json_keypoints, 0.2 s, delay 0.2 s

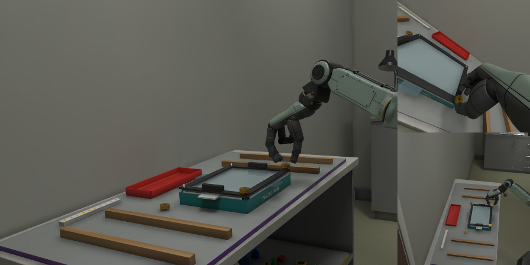R 498 -402 98, 0 0 -100, 89 -45 0, 31, tips 19 31 149, 31 81 150, 8 82 150, -13 49 80. Base. Camera 454 878 370, 22 -96 -15, -97 -22 -6
{"arm": {"points": [497.5, -402.2, 217.5, 475.2, -390.3, 97.5, 520.6, -413.0, 97.6], "thumb": [19.3, 31.3, 149.0], "index": [31.0, 80.7, 150.3], "middle": [8.3, 81.6, 150.1], "ring": [-13.5, 48.7, 79.7]}, "base": [0.0, 0.0, 0.000]}

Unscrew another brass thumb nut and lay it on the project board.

{"arm": {"points": [499.1, -400.6, 216.2, 485.0, -380.2, 96.2, 512.5, -422.2, 96.3], "thumb": [19.5, 31.4, 149.0], "index": [30.9, 80.6, 150.3], "middle": [8.2, 81.1, 149.4], "ring": [-13.5, 48.9, 79.5]}, "base": [0.1, -0.1, 0.000]}
